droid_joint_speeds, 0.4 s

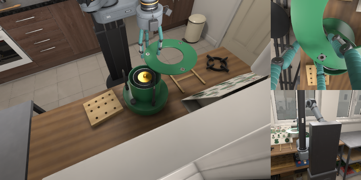R joints 43 -70 34 90 -18 66 51, 535 73 262, 0 0 -100, 66 75 0, 75. Torso joints 822. Base. Camera 1011 -155 687, -56 15 -82, 38 92 -9

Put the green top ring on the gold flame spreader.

[0.29, 0.21, -0.09, 0.13, 0.02, -0.05, -0.50, 0.46, 0.000, 0.000, 0.000, 0.000]
